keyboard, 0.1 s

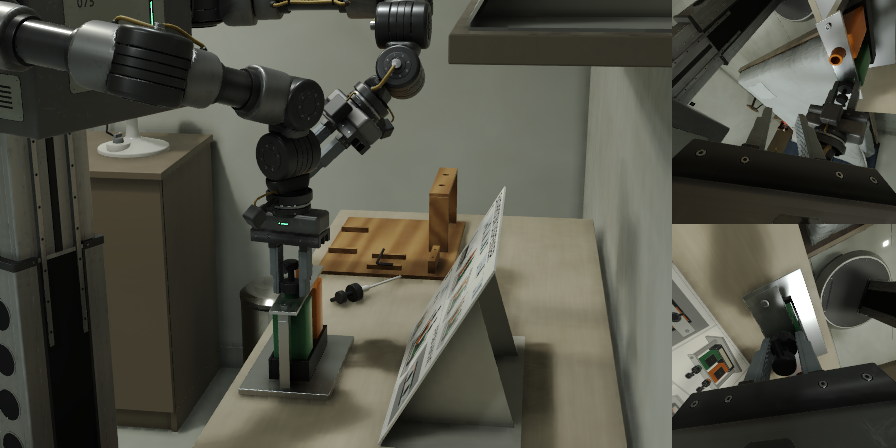R -75 579 1586, 0 100 1, -93 0 36, 32. L -55 415 1707, -74 65 -17, 46 30 -84, 34. Camera 733, 0 29 96, 100 1 0

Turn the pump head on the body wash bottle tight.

R> e11 x9
